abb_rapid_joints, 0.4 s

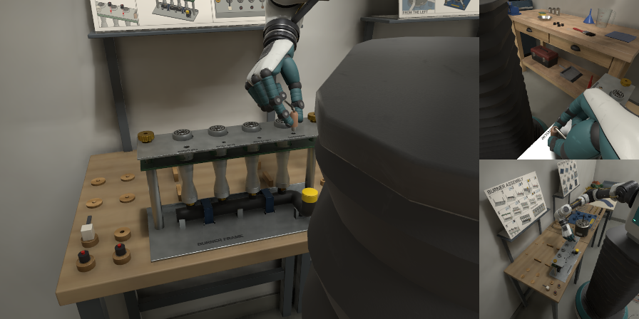R joints -14 66 114 111 -78 -37, 251 -295 204, -49 24 -84, 45 89 0, 2, tips 15 34 124, 16 57 126, 7 45 63, -10 43 56, -22 42 50. Torso joints 462. Base. Camera 117 241 393, 35 -83 -44, -92 -39 -2
MoveAbsJ [-13.7,66.4,113.9,110.7,-78.5,-36.8], vmax, fine, tool0;
g_MoveTo 2.3;
Set_thumb [15.3,33.8,124.2];
Set_index [15.8,57.3,125.9];
Set_middle [6.7,45.0,62.8];
Set_ring [-10.3,42.8,55.8];
Set_little [-22.0,42.0,50.5];
Set_torso [462.4];
Set_base [0.0,0.0,0.0];

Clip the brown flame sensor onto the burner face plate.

MoveAbsJ [-13.5,65.1,113.4,110.1,-79.3,-37.6], vmax, fine, tool0;
g_MoveTo 0.2;
Set_thumb [16.9,47.0,120.2];
Set_index [18.0,44.1,121.3];
Set_middle [6.7,45.0,62.7];
Set_ring [-10.5,43.0,55.7];
Set_little [-21.7,42.0,50.3];
